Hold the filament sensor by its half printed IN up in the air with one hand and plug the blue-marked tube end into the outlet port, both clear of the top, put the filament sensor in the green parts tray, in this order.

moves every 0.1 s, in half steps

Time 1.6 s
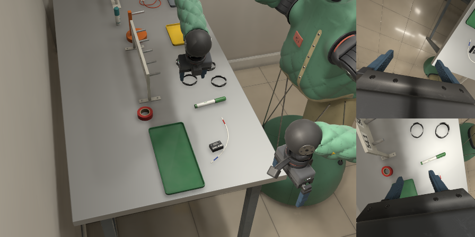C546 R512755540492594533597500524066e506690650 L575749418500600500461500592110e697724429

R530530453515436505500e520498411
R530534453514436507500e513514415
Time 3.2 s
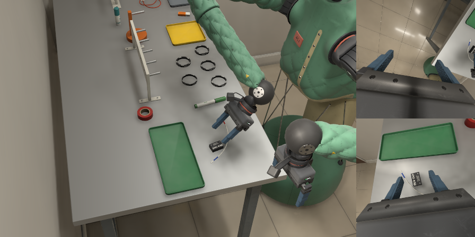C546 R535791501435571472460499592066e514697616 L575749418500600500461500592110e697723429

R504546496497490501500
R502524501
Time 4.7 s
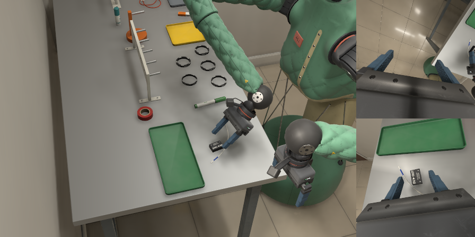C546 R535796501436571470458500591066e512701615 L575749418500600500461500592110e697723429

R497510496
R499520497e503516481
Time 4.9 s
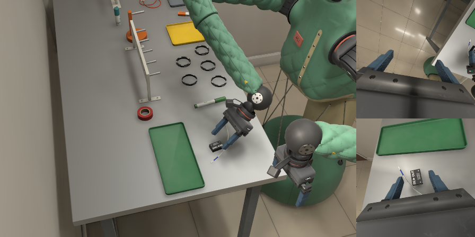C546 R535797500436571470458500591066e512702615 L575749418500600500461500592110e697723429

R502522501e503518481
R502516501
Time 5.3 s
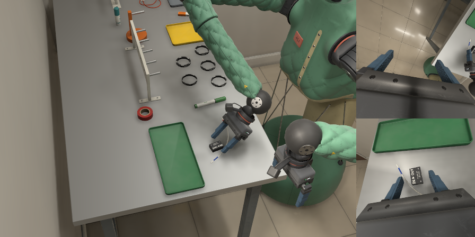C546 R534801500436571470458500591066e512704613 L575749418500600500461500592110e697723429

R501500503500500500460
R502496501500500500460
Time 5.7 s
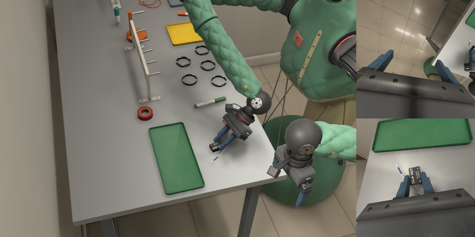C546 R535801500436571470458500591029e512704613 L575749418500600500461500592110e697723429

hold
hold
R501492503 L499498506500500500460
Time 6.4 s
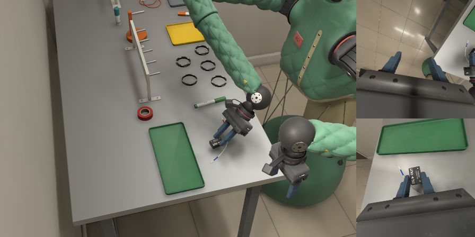C546 R534795501437571467454500589029e512700618 L571753424500600500458500591064e694722429

R467436548498456499500 L450542591500486500467e453472499
R462452555498444499500 L449542593499484502500e451472500
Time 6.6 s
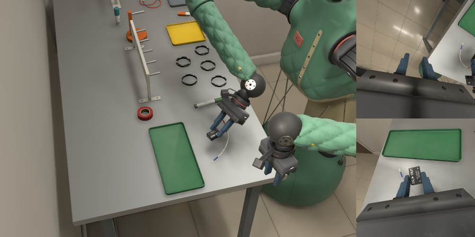C546 R531788505443571458441500581029e508696630 L566757433500600500454500589031e690719429

R457466559500438500500 L449546593499484502500e441486497
R458470557500438500500 L450544591500484500500e433494496
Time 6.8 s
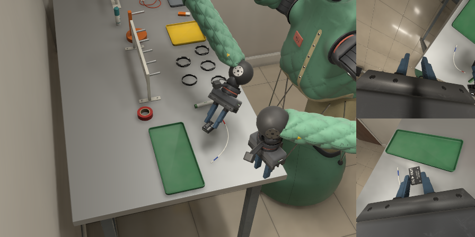C546 R526784511453571447425500566029e504695646 L560762443500600499448501586031e686717429

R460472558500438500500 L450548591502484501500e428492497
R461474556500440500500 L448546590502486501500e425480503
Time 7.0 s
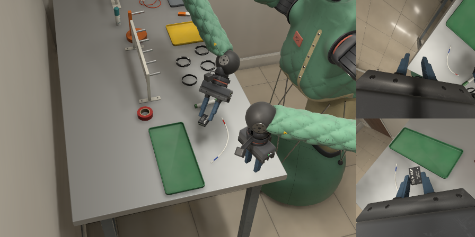C546 R522781517466571438412500548029e502695662 L555768452501600500443501582031e679716428

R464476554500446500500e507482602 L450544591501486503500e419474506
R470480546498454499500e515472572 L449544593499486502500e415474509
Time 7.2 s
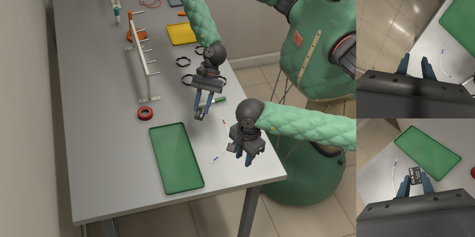C546 R518779522479571433404499529029e503693674 L550772461500600500439500579031e672714429

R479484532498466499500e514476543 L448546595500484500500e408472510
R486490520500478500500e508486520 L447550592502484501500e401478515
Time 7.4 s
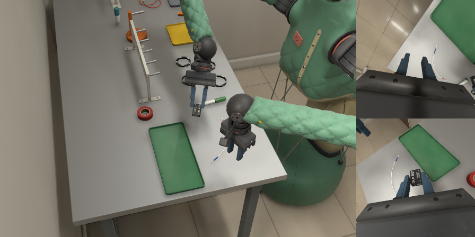C546 R516778526488570430401500516029e505690680 L544778471500600499435501576031e663710430

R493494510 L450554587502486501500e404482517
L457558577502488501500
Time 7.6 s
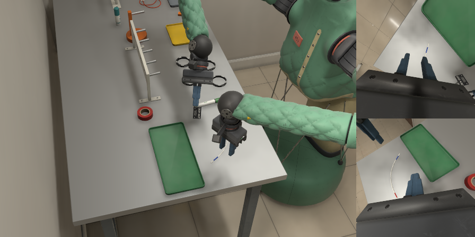C546 R514777527491570430401500512000e506689682 L538784480500600500431500572031e654708432

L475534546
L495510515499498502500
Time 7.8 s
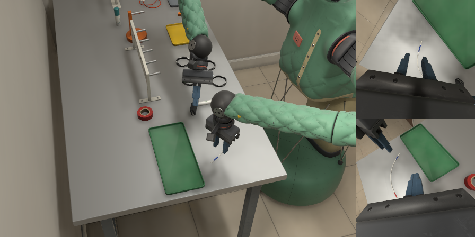C546 R514777527491571430401500512000e506689682 L535789486501600500429500570031e648708433

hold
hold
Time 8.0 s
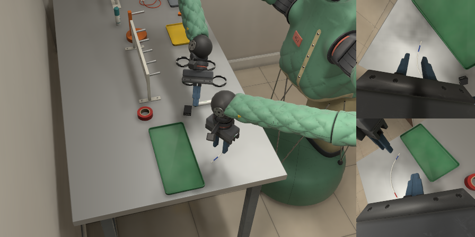C546 R515777527491571430401500512000e506689682 L535789485500600500429500570031e648708433

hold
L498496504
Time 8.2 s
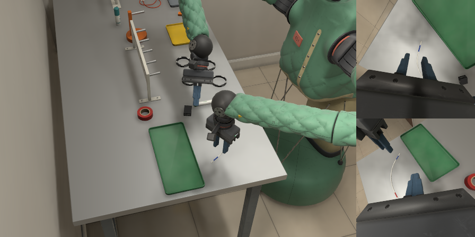C546 R515777527491571430401499512000e506689682 L535789485500600500429500570031e648708433

R499496511498504495540 L500498504500500500522
R494490526496516480540 L498496508498498499500
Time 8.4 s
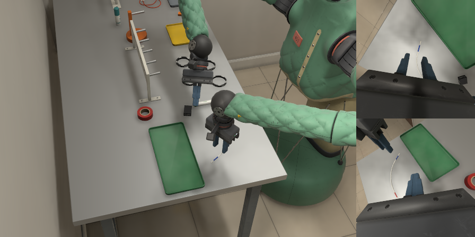C546 R514777528491571430401501513000e505689682 L535789486500600500429500570031e648708433

R487484549494530459540 L496496518497494501500
R478478576491546437540 L486494533495488502500
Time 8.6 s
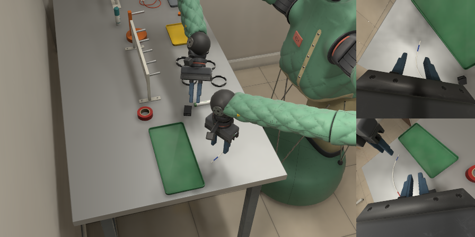C546 R513776532493570429404514523025e505691689 L535789487500600499428501569053e646707434

R471476593491556424533e498550611 L479494546495484502500
R470474597494560419500e505550610 L472494560493480501500
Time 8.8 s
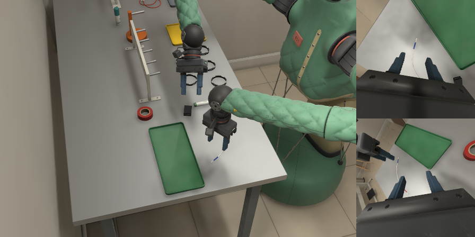C546 R510774541498569428418540540058e505696702 L532788491499600497424502565053e642705436

R471472593496558418500e510554606 L468494569490474502500
R471472595500558415500e513562607 L460494581489468504500e401458551
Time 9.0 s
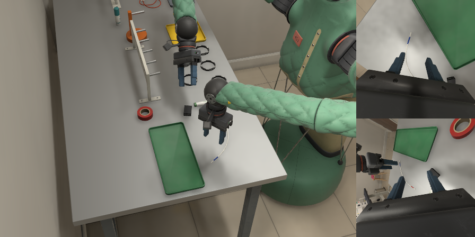C546 R507771551502568426443562555058e507700714 L529788498499600494418503557053e635701439

R471472595502558416500e519558601 L454492591488466505500e394456561
R471474595504556417500e523552592 L454492598488464505500e390458568
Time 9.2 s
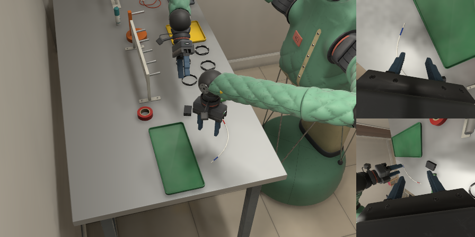C546 R504768560507566426476574563058e510705725 L524788507499599489412504547053e626696445

R472472596507556414500e530546589 L453494599488464505500e386462577
R471472595510556413500e531538580 L454494598487462507500e389464583
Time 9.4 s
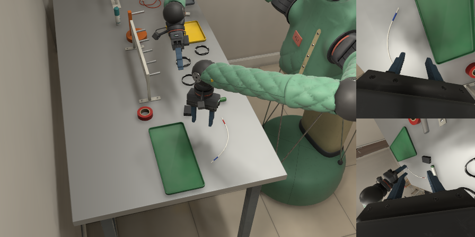C546 R500766571512565425513574566058e514709735 L519787517499599485406504534053e615691453

R471472593512554414500e535532573 L454498596487464509500e392470587
R471472593513554415500e532540570 L456506592487464509500e394478590
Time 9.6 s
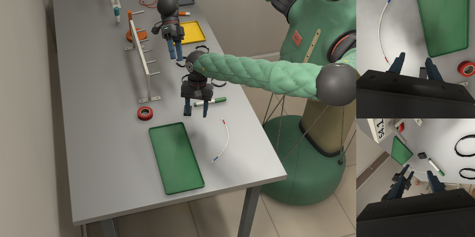C546 R497763581517563424548562562058e518712744 L514787528499598479402503521053e604687462

R474474588516550419500e528544561 L462522581489472508500e406494581
R476478580517544426500e523542547 L471542562496484504500e420516558
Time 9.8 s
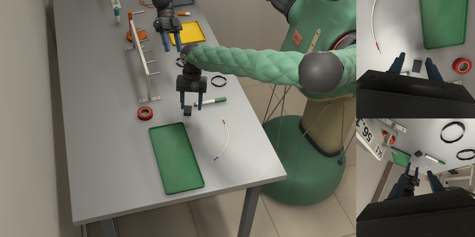C546 R494761590522561424574540553058e522716751 L510789537499597475401501510053e595685470

R482480563515536438500e515540537 L482552540e438530534
R487484543511524456500e509528522 L492546521e457530519
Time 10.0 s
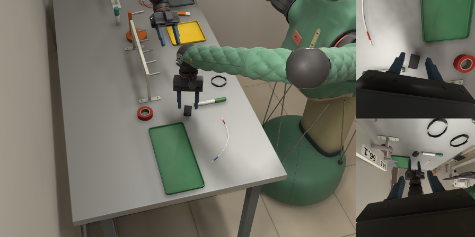C546 R491759598525559424588518543058e525720756 L507795541499597474400501508053e589687474

R496490522505512476500 L497526510
R500494509503506490500
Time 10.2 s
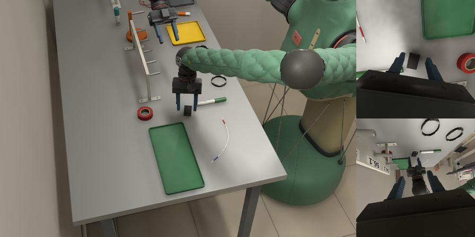C546 R490758600527558424592508539058e526722758 L507799543499597475400501508053e587688475

L503498499
hold
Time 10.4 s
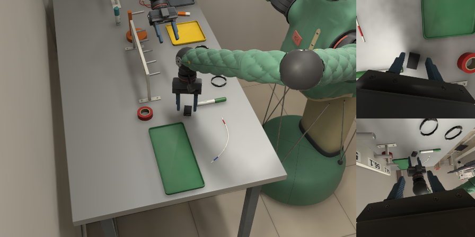C546 R490758601527558424592507538058e526722759 L507799543499597475400501508053e587689475

L503498499
R503498499
R503496499
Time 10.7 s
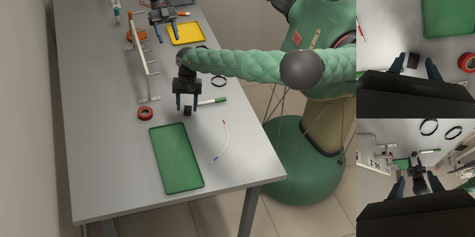C546 R490758601527558424592507538058e526722759 L507799543499597475400501508053e587689475

R504496497 L504496497
R504496496 L505494498
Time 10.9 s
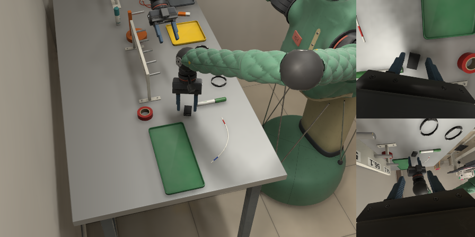C546 R490758601527558424592507538058e526722759 L507799543499597475400501508053e587689475

hold
hold
R503498499 L501498498
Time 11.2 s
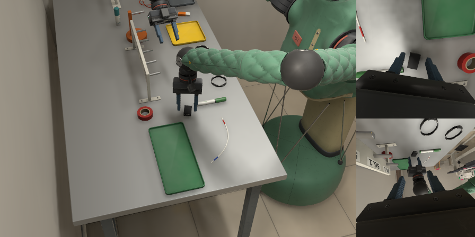C546 R491758600527558424592507538058e526722758 L507798543499597475400501508053e587688475

hold
L503502499
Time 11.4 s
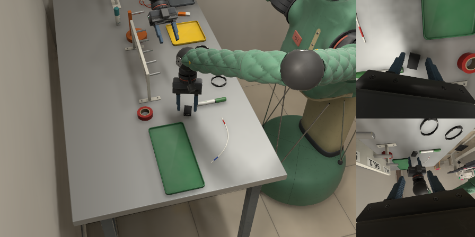C546 R490758600527558424592507538058e526722758 L507799543499597475400501508053e587689475

L505506498499502502500
L505514498
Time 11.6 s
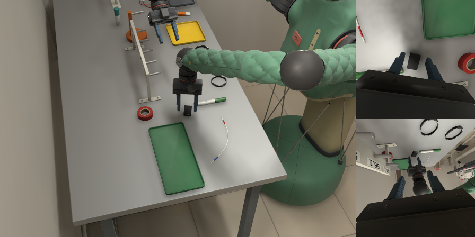C546 R490758600527558424592507538058e526722758 L507799543498597475400500508053e587689475

L505520498
L503522499
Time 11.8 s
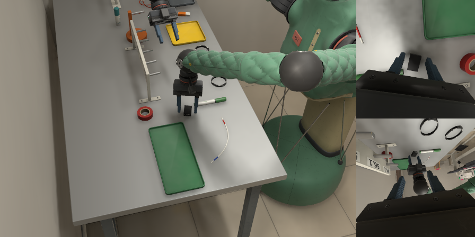C546 R491758600527558424592507538058e526722758 L508802542498597474400500509053e586690475

L503516499502500501460
L502508501502500501460
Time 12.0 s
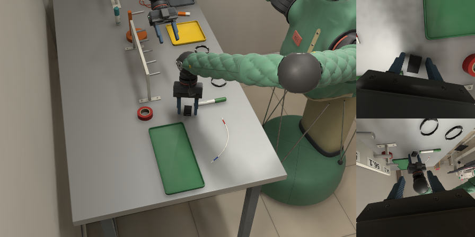C546 R490758600527558424592507538058e526722758 L507804542498597475400500509053e586691474

L503500499500500500460
L503496499500500500460
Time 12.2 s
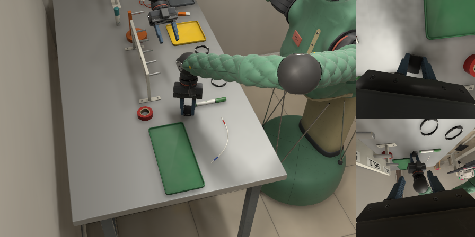C546 R491758600527558424592507538058e526722758 L508804542498597475400500509029e586691474

hold
L502490501
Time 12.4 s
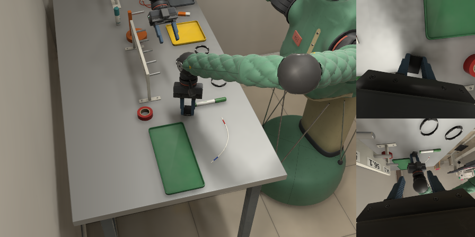C546 R490758601527558424592507538058e526722758 L508804542498597475400500509029e586691474

L502478501
L503454504e504486506
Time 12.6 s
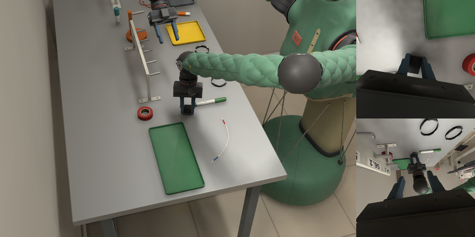C546 R490758600527558424592507538058e526722758 L507802543498597475400500509029e586691474

L504432509504500502500e513476504
L504432513519496507500e533492474
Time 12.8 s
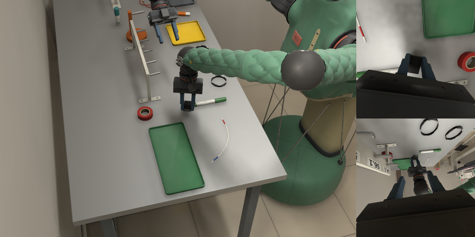C546 R490758600527558424592507538058e526722758 L508796544497597476400499509029e589687474

L504448513540488518500e555528429
L504466509555484523500e569560402
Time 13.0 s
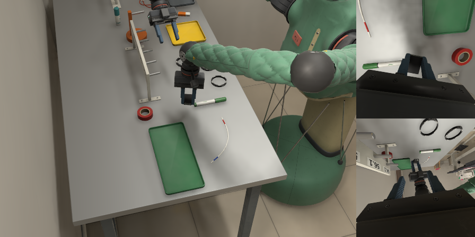C546 R491758601527558423592507538058e526722758 L508790545493599488400493505029e595688468

R503496495 L503468508563484522500e572576400
R508498488 L502468514564484521500e569588407
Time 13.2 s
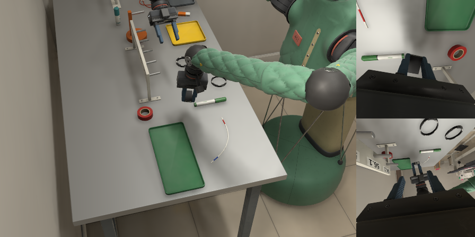C546 R491758600527559424592507538058e526721758 L508787546485598509401485496029e603695457

R514500476 L502466519564484519500e566592417
R525502450 L505462521568486516500e565600423
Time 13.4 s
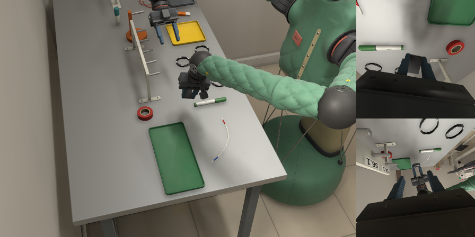C546 R492758598527558424592507538058e525721757 L508784548477593529403480487029e611703449

R537504418 L504462520569486514500e559606431
R546504394 L504462518570488512500e553616439
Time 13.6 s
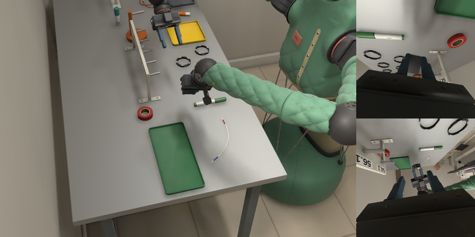C546 R495759591527558424592507538058e522718752 L508780550471583548405480478029e618712442

R552506383e438486404 L504462518569490510500
R548506390e443490404 L504464518565492508500
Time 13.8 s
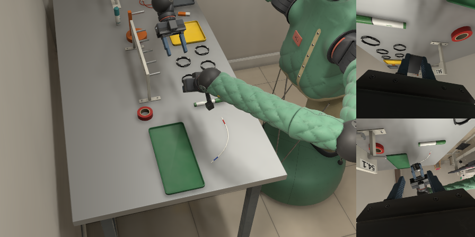C546 R500759578527559424592507538058e516715742 L509776552467568565406483470029e623723436

R544504403e452486409 L502468519560494505500
R534500428e465482427 L502474514547496504500
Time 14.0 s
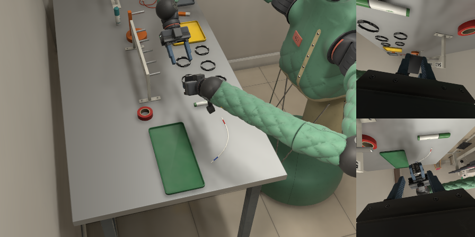C546 R504760568527559424592507538058e512713734 L509773554464553577407488465029e627734433

R526500453e476490445 L502482510532496503500
R513498478 L504488506517498502500
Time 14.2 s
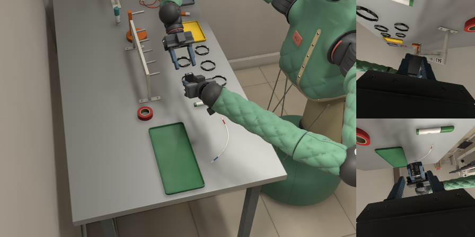C546 R507761562527559424592507538058e510711729 L509771555462543582408492462029e628741431

hold
hold
